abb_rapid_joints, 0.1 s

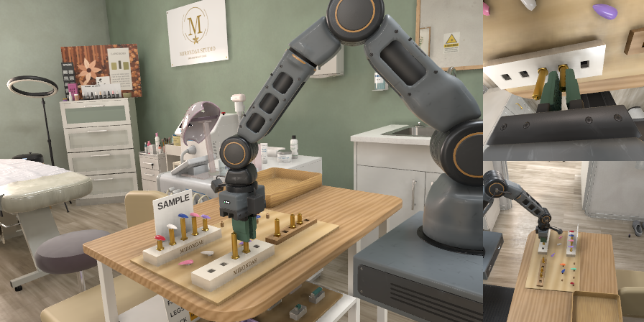R joints -29 32 110 0 38 26, 435 207 75, -1 -1 -100, 6 -100 1, 11. Torso joints 518. Base. Camera -126 741 391, 71 -68 -19, -70 -71 -5
MoveAbsJ [-28.9,32.0,110.4,-0.2,38.2,25.6], vmax, fine, tool0;
g_MoveTo 10.6;
Set_torso [517.7];
Set_base [0.0,0.0,0.0];

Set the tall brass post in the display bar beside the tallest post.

g_MoveTo 25.6;
Set_base [0.1,0.0,0.0];
